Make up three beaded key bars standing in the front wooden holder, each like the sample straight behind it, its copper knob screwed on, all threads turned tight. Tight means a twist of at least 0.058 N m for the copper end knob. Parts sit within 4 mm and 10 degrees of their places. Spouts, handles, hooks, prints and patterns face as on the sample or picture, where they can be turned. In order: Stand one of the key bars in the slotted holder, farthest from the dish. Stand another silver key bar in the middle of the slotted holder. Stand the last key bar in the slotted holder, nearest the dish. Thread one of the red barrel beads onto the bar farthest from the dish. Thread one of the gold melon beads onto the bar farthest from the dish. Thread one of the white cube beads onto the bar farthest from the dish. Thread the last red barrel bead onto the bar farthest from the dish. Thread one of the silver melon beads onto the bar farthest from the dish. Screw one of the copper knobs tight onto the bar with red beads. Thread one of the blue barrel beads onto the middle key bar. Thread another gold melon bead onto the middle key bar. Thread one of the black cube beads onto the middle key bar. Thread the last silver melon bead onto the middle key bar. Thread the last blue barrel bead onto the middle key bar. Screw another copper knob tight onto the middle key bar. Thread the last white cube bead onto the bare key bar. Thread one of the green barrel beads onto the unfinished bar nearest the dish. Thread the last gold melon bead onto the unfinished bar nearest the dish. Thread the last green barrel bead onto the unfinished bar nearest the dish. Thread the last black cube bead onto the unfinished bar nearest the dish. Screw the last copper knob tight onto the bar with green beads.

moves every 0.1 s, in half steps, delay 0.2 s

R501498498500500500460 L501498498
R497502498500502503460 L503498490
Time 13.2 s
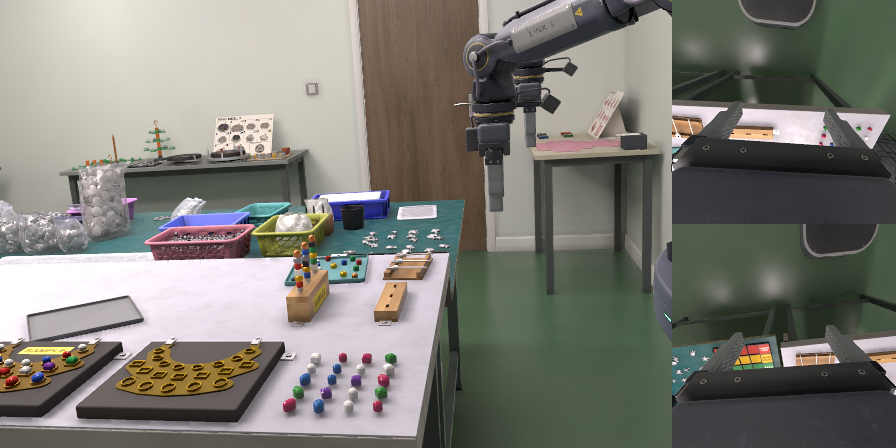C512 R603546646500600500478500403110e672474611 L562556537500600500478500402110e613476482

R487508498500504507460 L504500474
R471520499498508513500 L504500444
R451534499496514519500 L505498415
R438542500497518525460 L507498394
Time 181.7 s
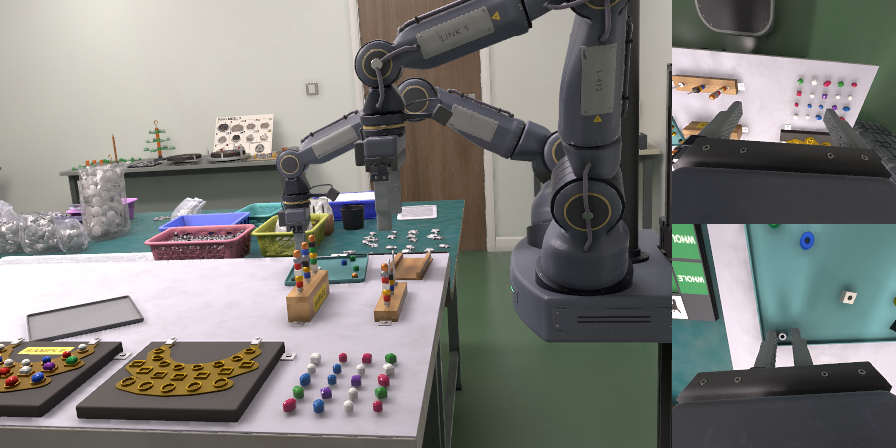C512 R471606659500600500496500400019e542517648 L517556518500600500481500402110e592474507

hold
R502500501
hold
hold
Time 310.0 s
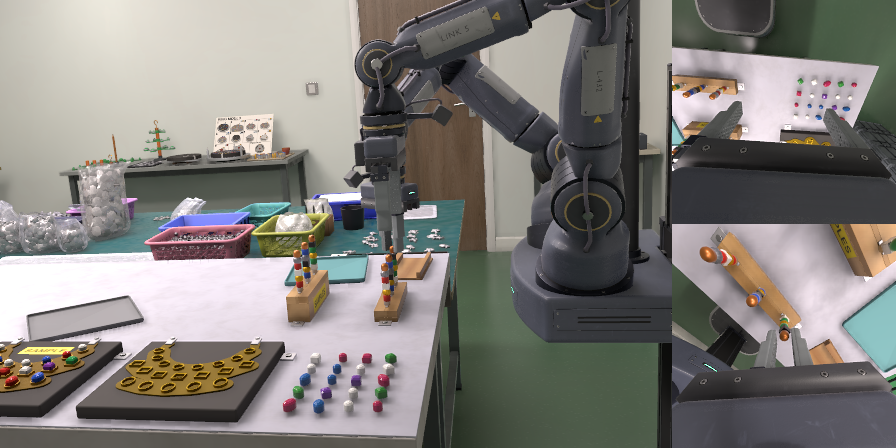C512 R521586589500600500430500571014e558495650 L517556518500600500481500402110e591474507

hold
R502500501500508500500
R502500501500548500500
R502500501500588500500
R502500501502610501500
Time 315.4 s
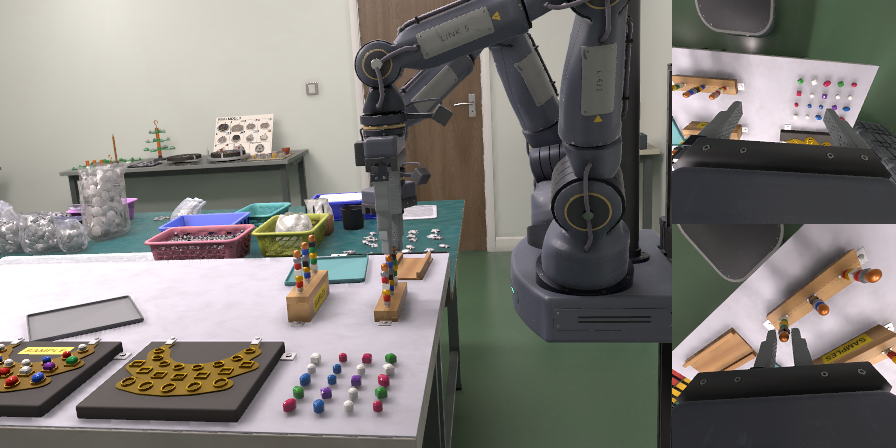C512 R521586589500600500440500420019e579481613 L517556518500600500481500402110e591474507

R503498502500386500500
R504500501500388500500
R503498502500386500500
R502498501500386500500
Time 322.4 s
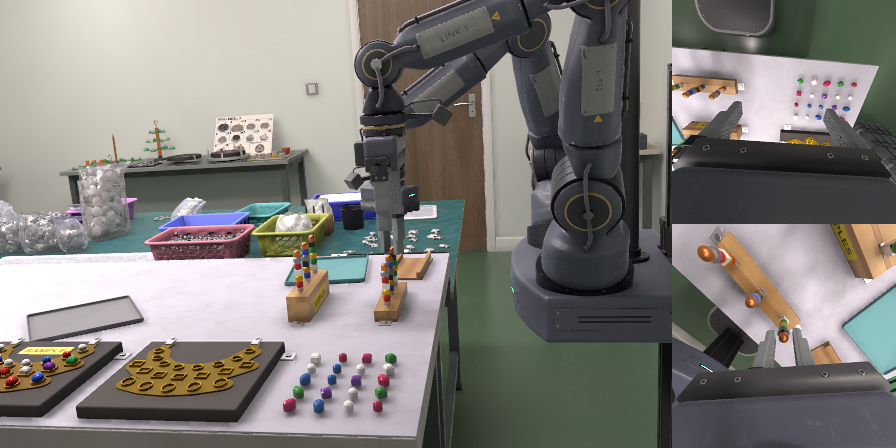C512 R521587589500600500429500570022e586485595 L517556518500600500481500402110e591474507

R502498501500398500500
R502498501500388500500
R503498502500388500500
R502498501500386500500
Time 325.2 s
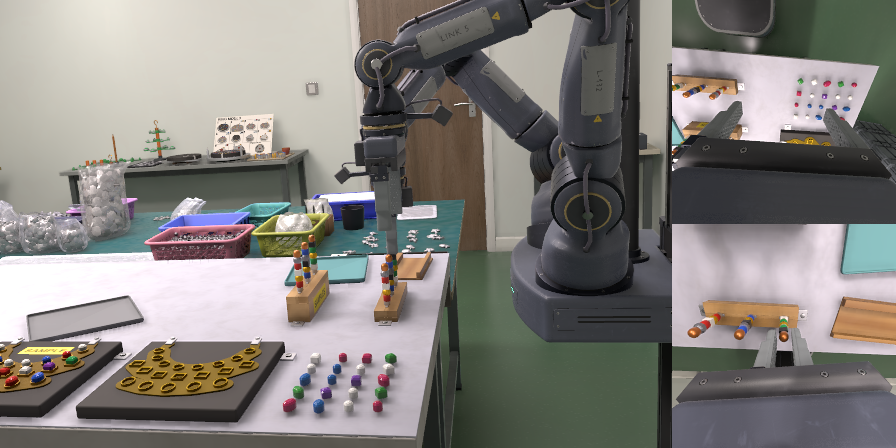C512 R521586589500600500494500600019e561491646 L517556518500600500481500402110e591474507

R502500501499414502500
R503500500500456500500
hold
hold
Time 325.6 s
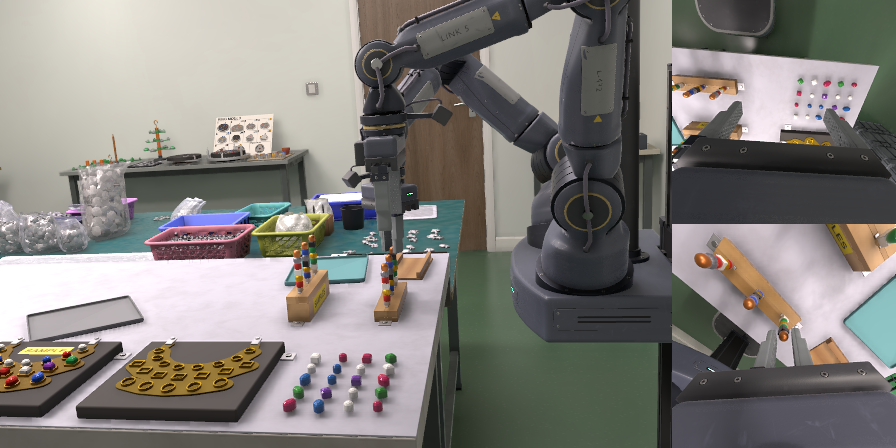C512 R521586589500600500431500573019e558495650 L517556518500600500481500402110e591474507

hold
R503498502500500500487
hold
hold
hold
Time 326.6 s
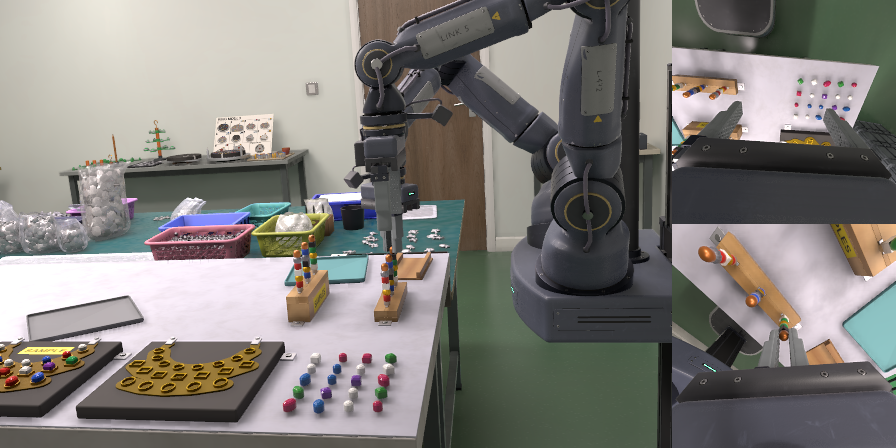C512 R521586589500600500430500571012e558496651 L517556518500600500481500402110e591474507

R502500501500610500500
R502500501502614501500
R502500501502612501500
R502500501500614500500
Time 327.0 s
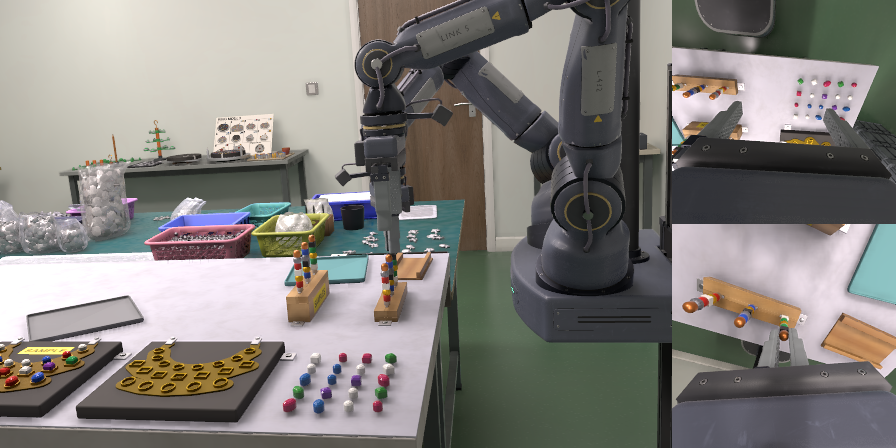C512 R521586589501600500487500599012e560492647 L517556518500600500481500402110e591474507

R502500501500614500500
R503500502500612500500
R503500502502614501500
R503502502502612501500
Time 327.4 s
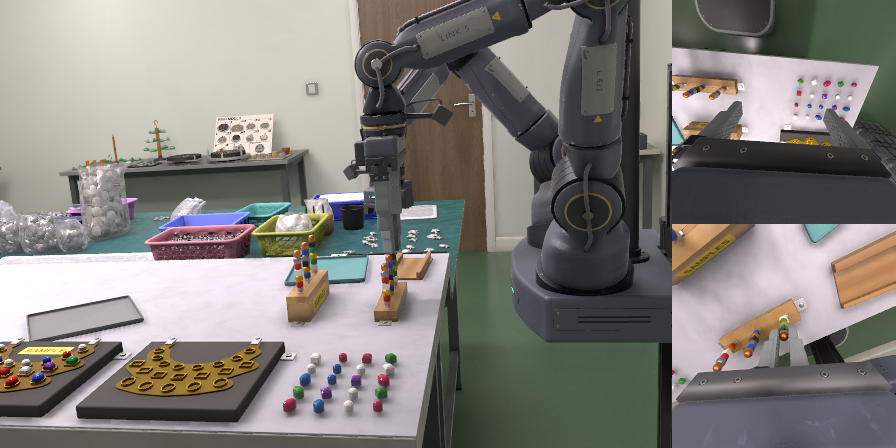C512 R521586589500600500564500577012e564488641 L517556518500600500481500402110e591474507

R503502500500614500500
R502502501500612500500
R502502501500614500500
R502502501500612500500
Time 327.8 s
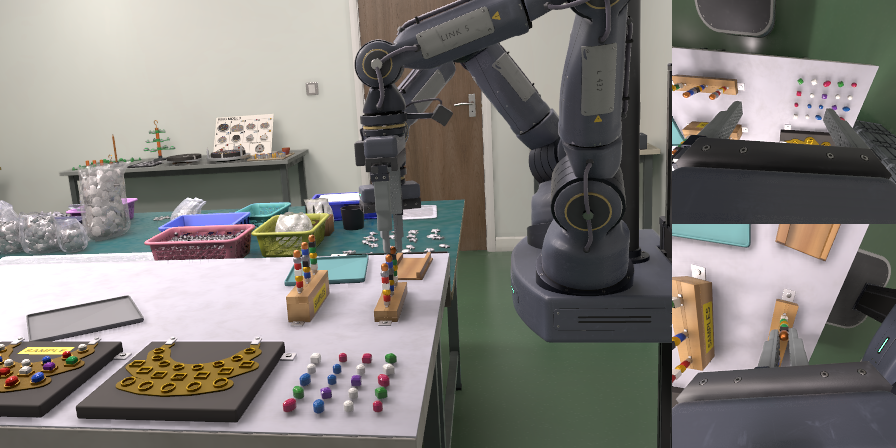C512 R521586589500600500600500504012e568485635 L517556518500600500481500402110e591474507

R503502502500614500500
R503502502500612500500
R503502502500610500500e519494460
R503502502500614500500
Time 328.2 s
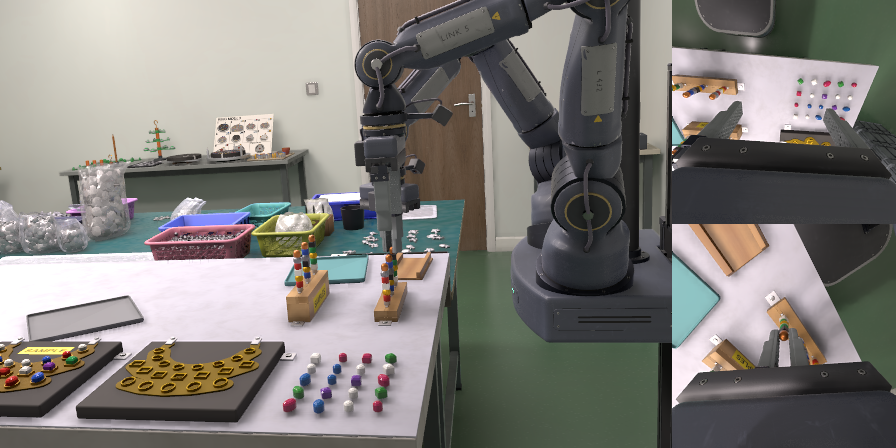C512 R521586589500600500569500428012e572483628 L517556518500600500481500402110e591474507

R502502501500612500500
R503502502500612500500
R504502501500614500500
R504502501500614500500
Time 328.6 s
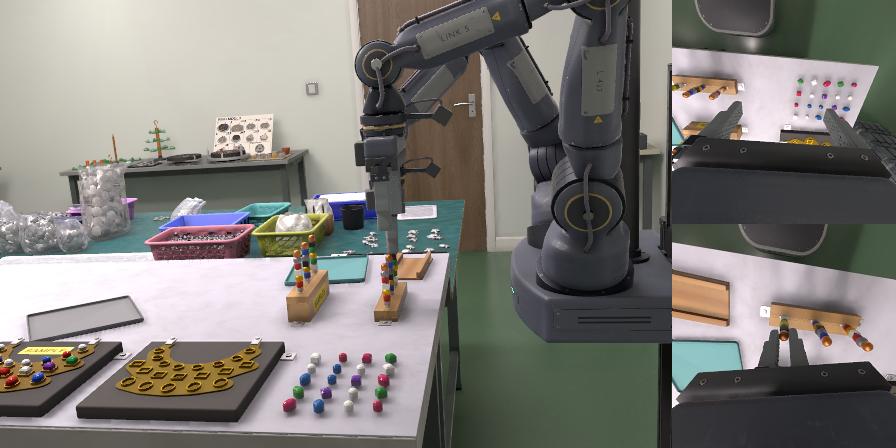C512 R521586589500600500494500400012e576481620 L517556518500600500481500402110e591474507

R503502500500612500500
R502504501500614500500
R502504501500614500500
R504502501500614500500
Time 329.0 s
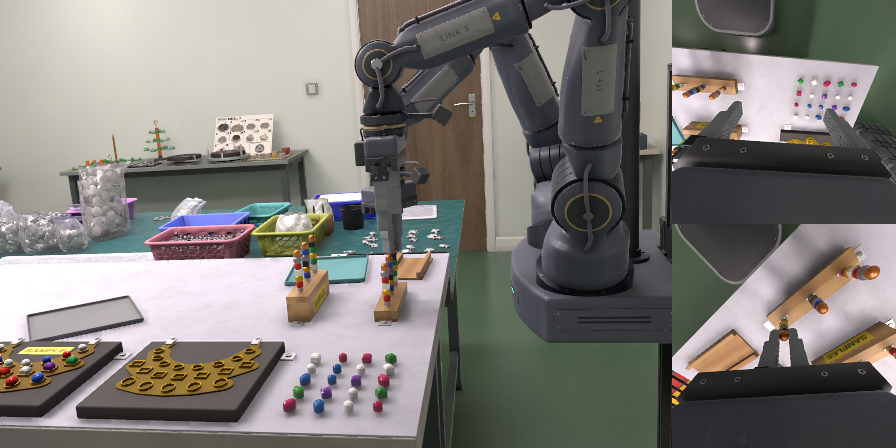C512 R521586589500600500422500437013e580481612 L517556518500600500481500402110e591474507

R504502501500612500500
R503502502500612500500
R502502501500614500500
R502502501500590500500
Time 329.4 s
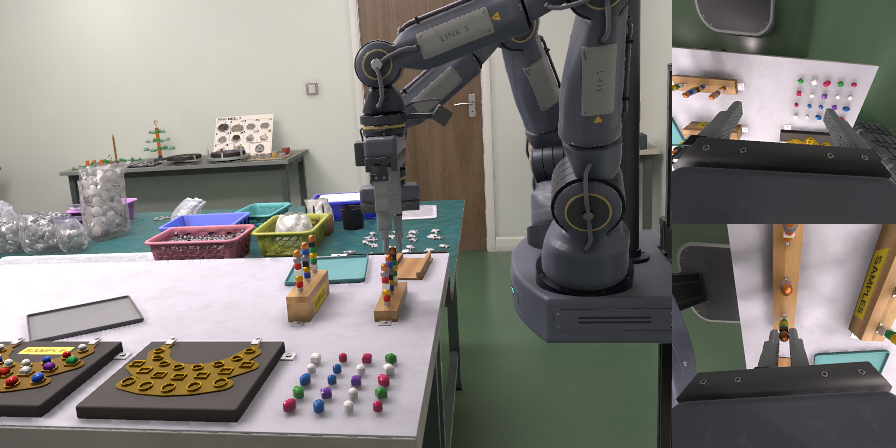C512 R521586589500600500401500516013e584483603 L517556518500600500481500402110e591474507

R502502501500542500500
hold
hold
R504502501500500500511
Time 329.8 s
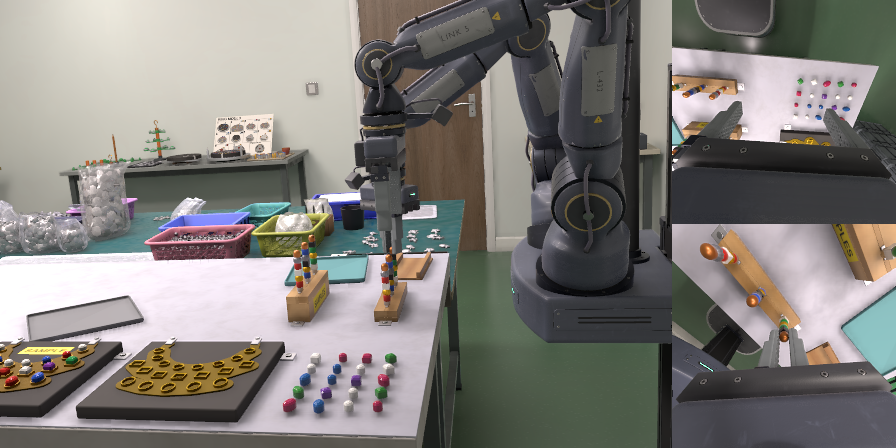C512 R521587589500600500428500569012e586485596 L517556518500600500481500402110e591474507

hold
hold
R503500502
R503496502
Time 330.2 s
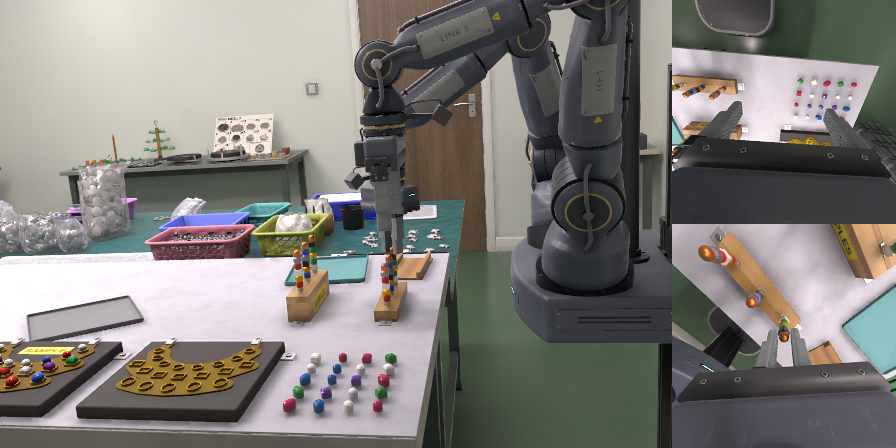C512 R521587589500600500429500570023e586485596 L517556518500600500481500402110e591474507

R502486501
R502472501
R503456510
R503444520
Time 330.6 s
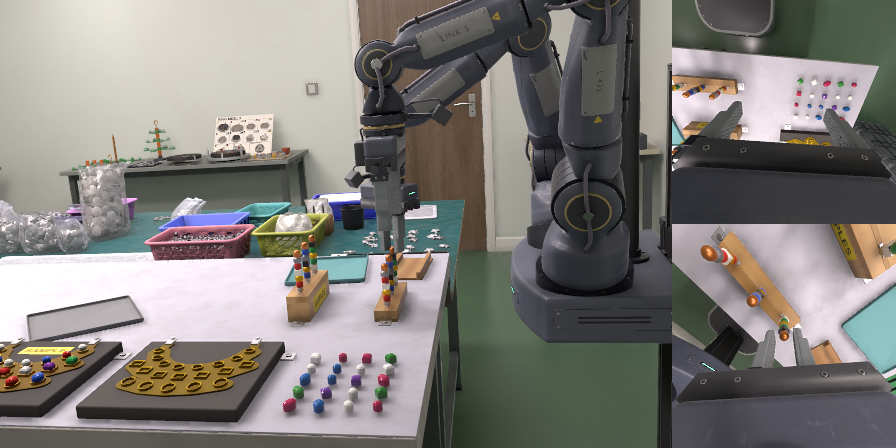C512 R521585589500600500428500570023e587485596 L517556518500600500481500402110e591474507

R505434533
R507432549500500500537e524476532
R508430557
R508432557
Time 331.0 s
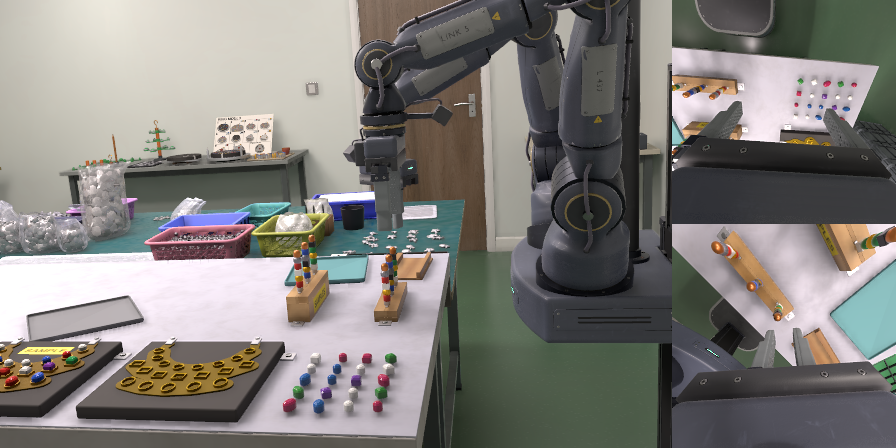C512 R521573594500600500428500570023e591481601 L517556518500600500481500402110e591474507

R507450542
R505466528
R502484514
hold
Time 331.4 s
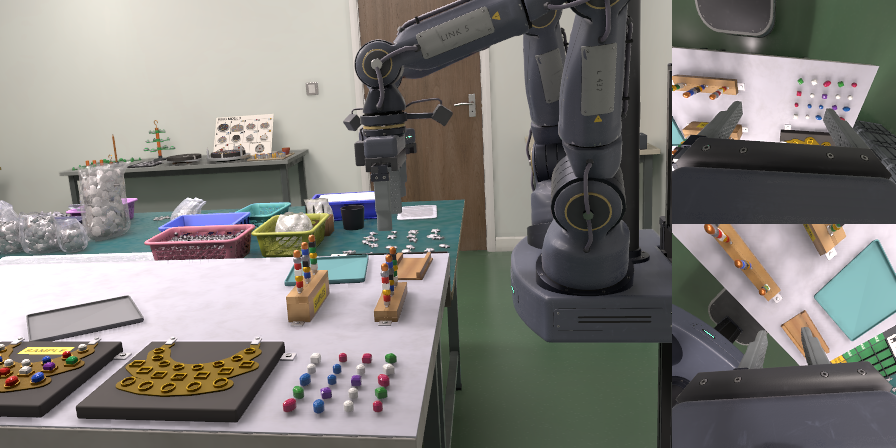C512 R522561604500600500428500570053e596476609 L517556518500600500481500402110e591474507

hold
hold
hold
hold
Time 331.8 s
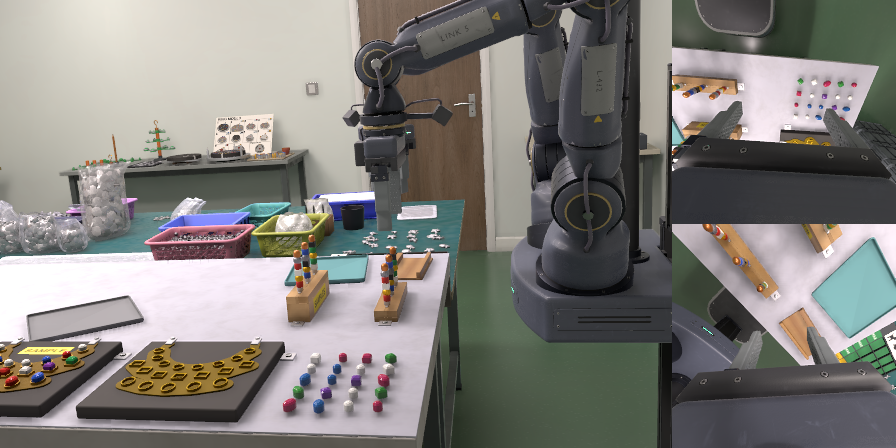C512 R522559605500600500428500570060e596476610 L517556518500600500481500402110e591474507

hold
hold
hold
hold
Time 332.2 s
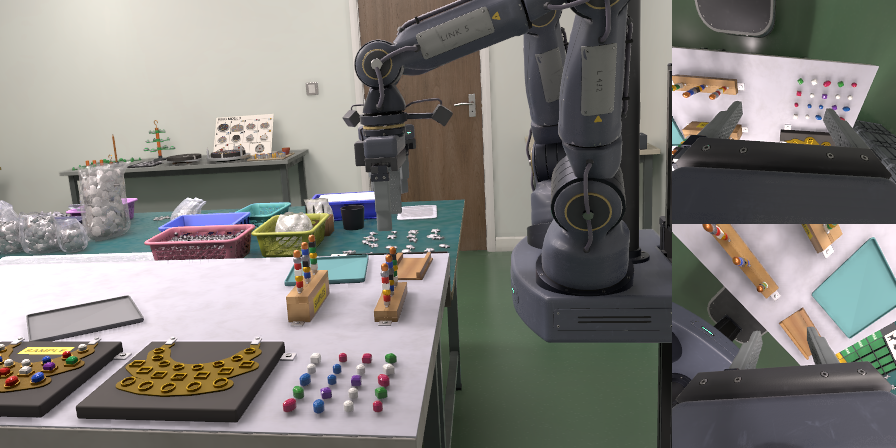C512 R522559605500600500428500570060e596476610 L517556518500600500481500402110e591474507

done
